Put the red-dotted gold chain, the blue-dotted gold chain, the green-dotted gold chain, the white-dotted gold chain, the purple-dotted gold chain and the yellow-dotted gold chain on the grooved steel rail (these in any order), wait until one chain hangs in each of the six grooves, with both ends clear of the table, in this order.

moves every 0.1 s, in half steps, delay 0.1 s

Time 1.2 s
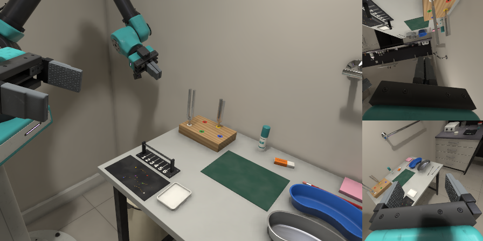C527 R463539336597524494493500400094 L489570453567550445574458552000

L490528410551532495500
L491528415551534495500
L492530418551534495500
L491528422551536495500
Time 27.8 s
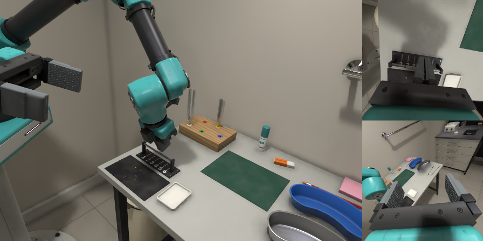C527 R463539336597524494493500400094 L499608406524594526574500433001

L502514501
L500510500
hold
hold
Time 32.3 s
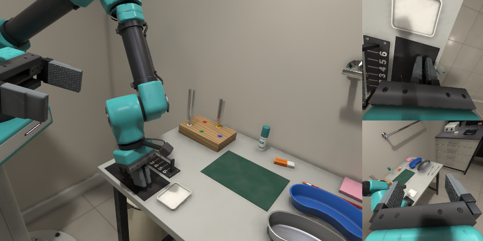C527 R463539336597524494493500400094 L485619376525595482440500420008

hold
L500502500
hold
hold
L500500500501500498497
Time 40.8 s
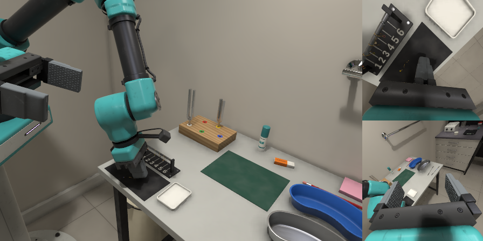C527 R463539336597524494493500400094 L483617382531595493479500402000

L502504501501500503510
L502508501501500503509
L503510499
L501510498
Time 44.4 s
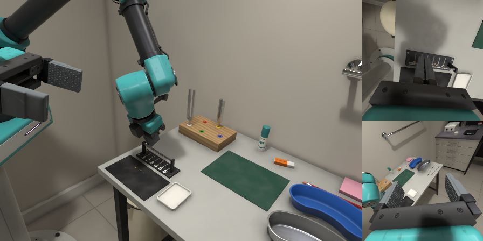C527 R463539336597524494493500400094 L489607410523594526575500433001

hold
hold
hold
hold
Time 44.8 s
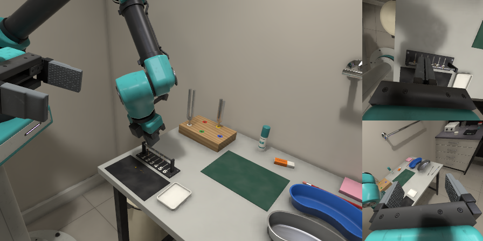C527 R463539336597524494493500400094 L489607410523594526575500433001

hold
hold
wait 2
L507500504
L512502510
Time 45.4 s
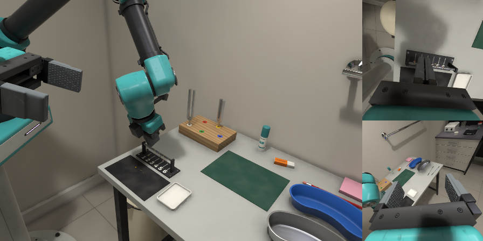C527 R463539336597524494493500400094 L490607410523594526575500433001

L513506513
L511510512
L509514508
L506518506
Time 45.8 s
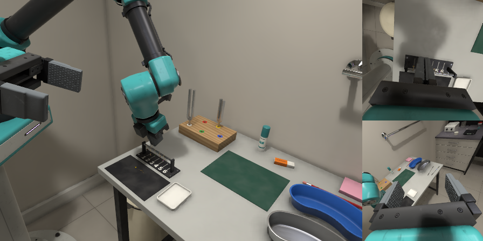C527 R463539336597524494493500400094 L492609413523594526575500433001

L502520501
L500518500
hold
L500502500
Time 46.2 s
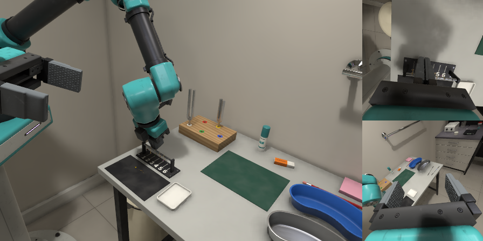C527 R463539336597524494493500400094 L492612413523594526575500433001

hold
hold
hold
hold
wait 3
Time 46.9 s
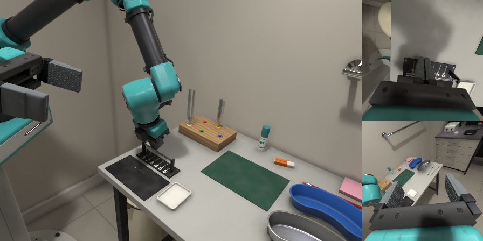C527 R463539336597524494493500400094 L492612413523594526575500433001

hold
hold
hold
hold
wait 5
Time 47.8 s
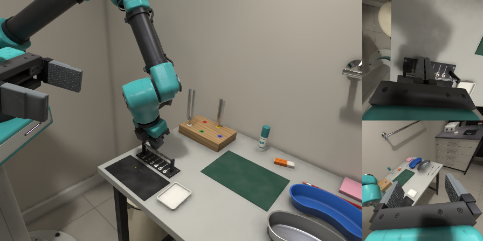C527 R463539336597524494493500400094 L492612413523594526575500433001

hold
hold
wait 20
L500500500500500500508
hold
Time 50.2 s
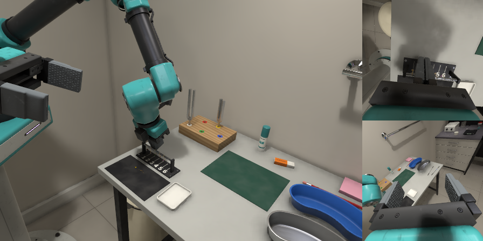C527 R463539336597524494493500400094 L492612413523594526575500433003

hold
hold
hold
hold
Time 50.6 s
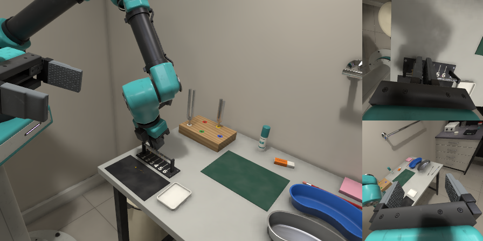C527 R463539336597524494493500400094 L492612413523594526575500433007

hold
hold
L499484497500502500493
L497468493500506500500
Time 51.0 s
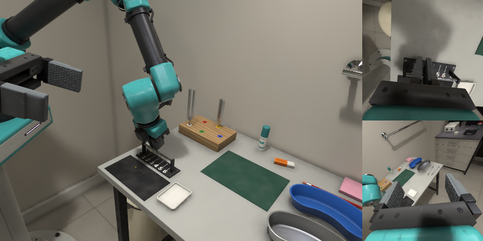C527 R463539336597524494493500400094 L492611413523594526574500433002

L493462478500528500500
L490468465501550503500
L486480455501562503500
L486498452499564502500
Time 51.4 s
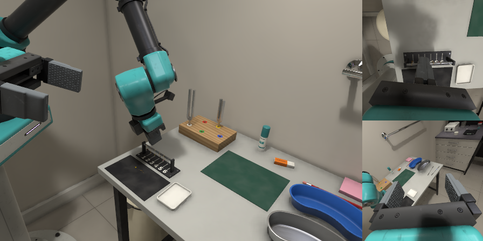C527 R463539336597524494493500400094 L490604406529594517549501413000

L488510453499564502500
L490516457499562502500
L494522458499564502500
L496526459499564502500
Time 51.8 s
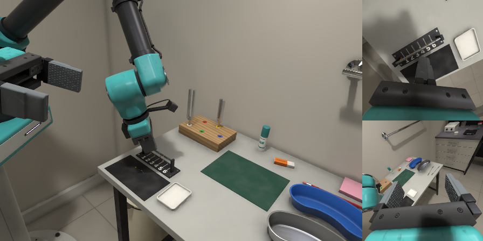C527 R463539336597524494493500400094 L488607396533594502502501400000

L498534463499562502500
L496540469499560502500
L497538479499548502500
L498528489498532499500
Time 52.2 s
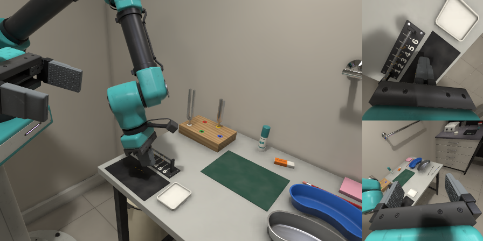C527 R463539336597524494493500400094 L488615389530595488461501408000

L499516497498516499500
L500506500
L500500500
hold
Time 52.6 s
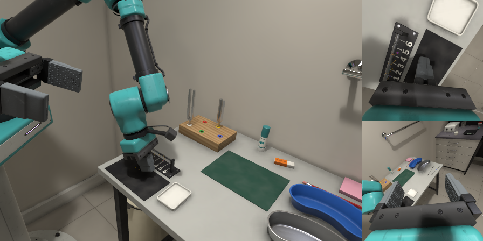C527 R463539336597524494493500400094 L487617389529594485454500411000

L500500500500500500510
L500502500502500501509
L500506500502498501500
L500508500
L500510500
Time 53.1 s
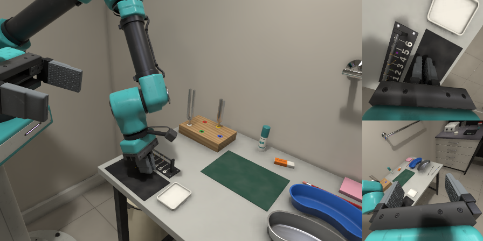C527 R463539336597524494493500400094 L487618389529595486455501411008

L500510500
L500508500
hold
hold
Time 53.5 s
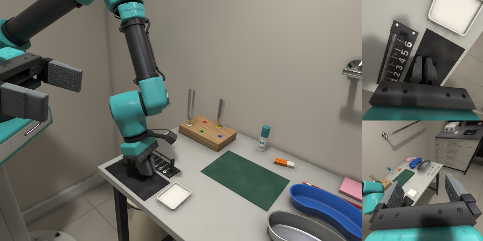C527 R463539336597524494493500400094 L487620389529595486455501411008

hold
L500500500500500500497
hold
hold
hold
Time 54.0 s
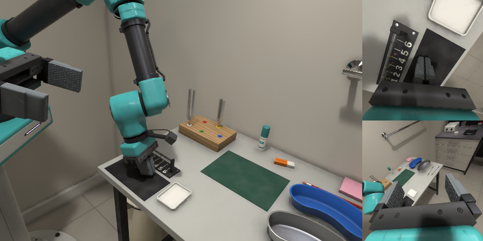C527 R463539336597524494493500400094 L488620389529595486455501411001

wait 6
L502484501500490500500
L503470502500476500500
L507462504500460500500
L512462508501446498500
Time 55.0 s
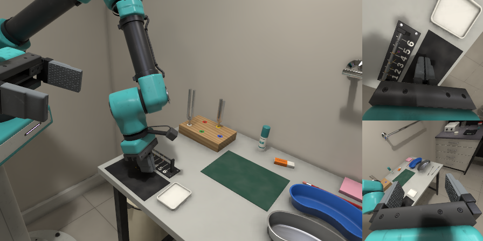C527 R463539336597524494493500400094 L488616389530595490467500406001

L518466509501438498500
L519474510501438498500
L524480511501438498500
L528484509499438497500
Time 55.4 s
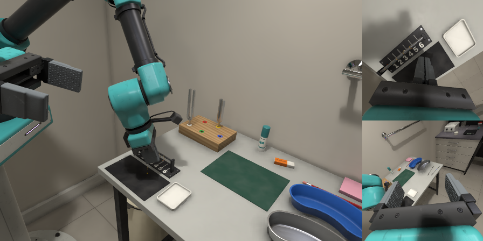C527 R463539336597524494493500400094 L492609391533594505512501401001

L528490511501438498500
L530494513501440498500
L531498515501442498500
L531498515501446498500
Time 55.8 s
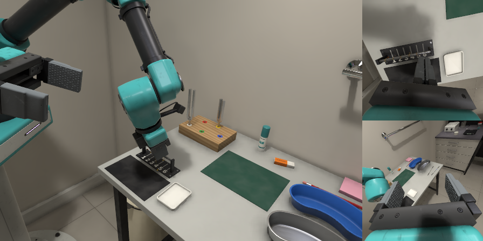C527 R463539336597524494493500400094 L498607394528594519556500417001

L526500512501462498500
L521500512500478500500
hold
L503500502500498500500
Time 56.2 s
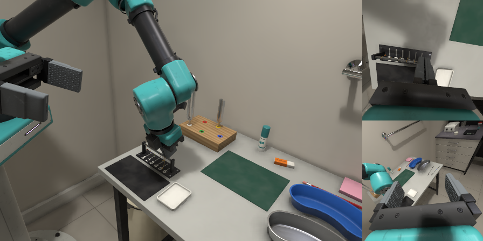C527 R463539336597524494493500400094 L503606397522594526575500433001

hold
hold
hold
hold
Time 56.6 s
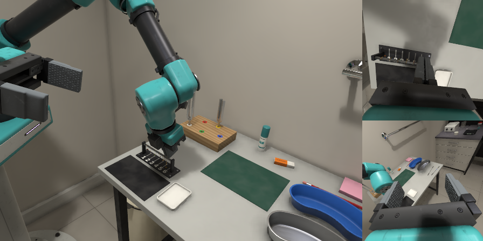C527 R463539336597524494493500400094 L503606397523594526575500433001

L507502507
L512502515
L512504518
L513506516499500497500
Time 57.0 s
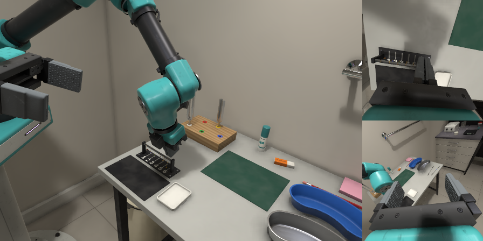C527 R463539336597524494493500400094 L505607399523594526575500433001

L513514513
L509518508
L503520502
L500518500
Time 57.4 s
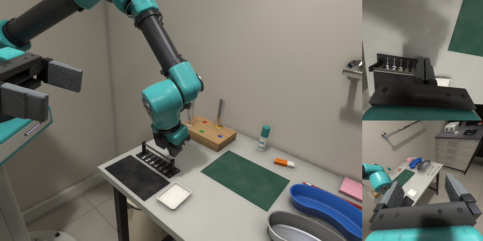C527 R463539336597524494493500400094 L507610401524594526575499433001

L500510500
hold
hold
L500500500500502500510
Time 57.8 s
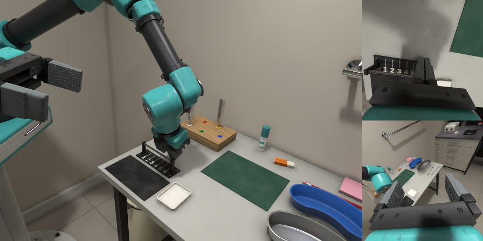C527 R463539336597524494493500400094 L507612401524594526575499433001

hold
hold
hold
hold
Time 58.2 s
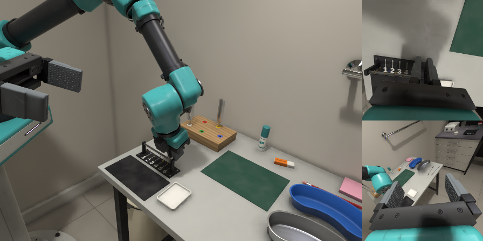C527 R463539336597524494493500400094 L507612401524594525574499433011

hold
L500496500
L497484498
L491468496
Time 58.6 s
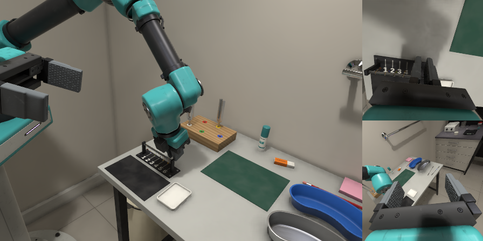C527 R463539336597524494493500400094 L507611401524594525574499433011

L475452491499500502500
L456444483
L447452479499500502500
L448466478499500502500
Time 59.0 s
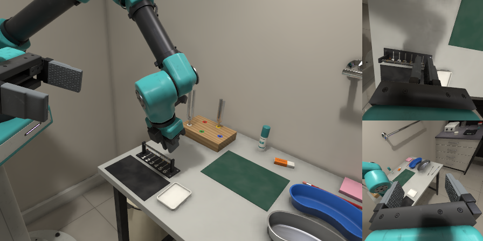C527 R463539336597524494493500400094 L500601398523594525574499433011

L458480484
L470488487
L484496495499500502500
hold
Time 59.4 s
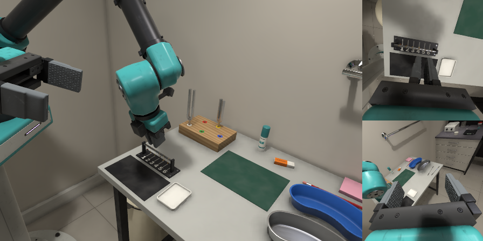C527 R463539336597524494493500400094 L492597395523594524574499433011

hold
hold
hold
L494488494500500500540
L488474485500500500540
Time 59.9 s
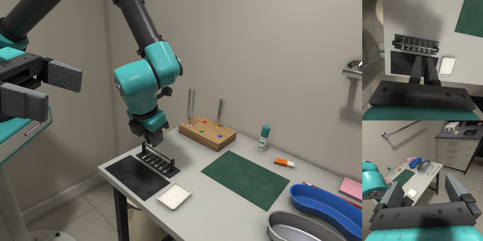C527 R463539336597524494493500400094 L492596395522595524574500433011

L479456477500500500540
L473446472500500500540
L472444470500500500540
L476450475500500500540
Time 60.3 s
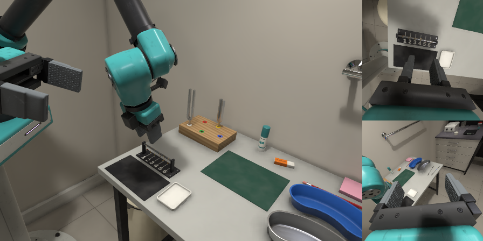C527 R463539336597524494493500400094 L487586390523594524574499433046

L483464482500500500540
L489476488500500500535
hold
L499496497
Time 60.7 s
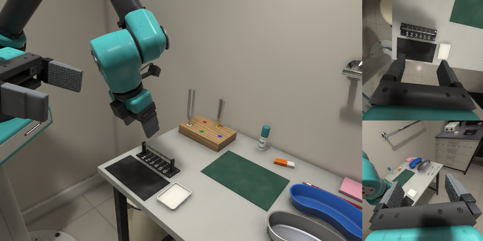C527 R463539336597524494493500400094 L483579386523594524574499433082

L500500500
hold
hold
hold
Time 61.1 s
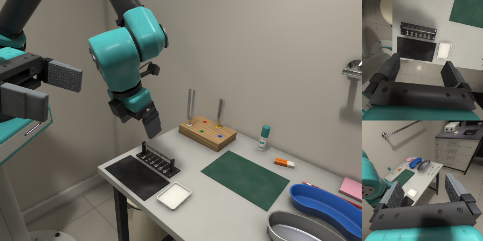C527 R463539336597524494493500400094 L483579386523594524574499433094

hold
hold
hold
hold
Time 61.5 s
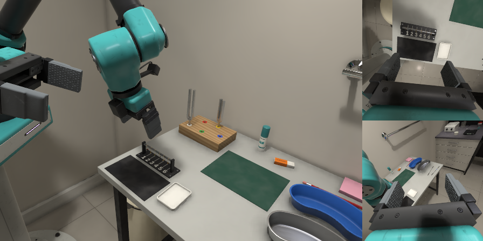C527 R463539336597524494493500400094 L483579386523594524574499433094

hold
hold
hold
hold
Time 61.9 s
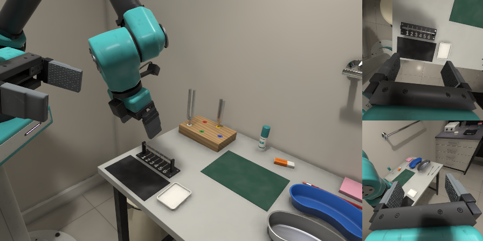C527 R463539336597524494493500400094 L483579386523594524574499433094

hold
hold
hold
hold
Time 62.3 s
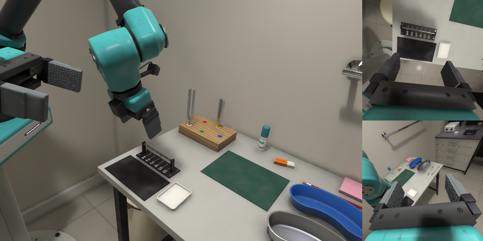C527 R463539336597524494493500400094 L483579386523594524574499433094

done
